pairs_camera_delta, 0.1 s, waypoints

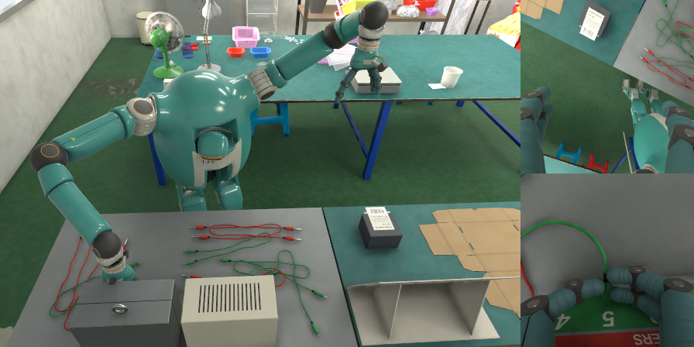R -414 382 1095, -1 81 59, 100 -2 4, 4, tips 0 -12 130, 12 8 130, -12 10 131. L 305 -250 1114, -2 76 65, -89 28 -35, 126, tips 0 75 145, 12 -74 147, -12 -74 147. Base. Camera 1052, 2 -76 -65

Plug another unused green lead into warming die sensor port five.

R: position x=+0 y=-10 z=-7 rotation rx=-0.2 ry=-0.4 rz=-0.4 grip=+13 thumb thumb_x=+0 thumb_y=-6 thumb_z=+0 index index_x=+0 index_y=+9 index_z=+0 middle middle_x=+0 middle_y=+6 middle_z=-1 | L: position x=+0 y=+0 z=+0 rotation rx=+0.1 ry=+0.0 rz=+0.0 | base forward=+0 left=+0 turn_left=+0.0
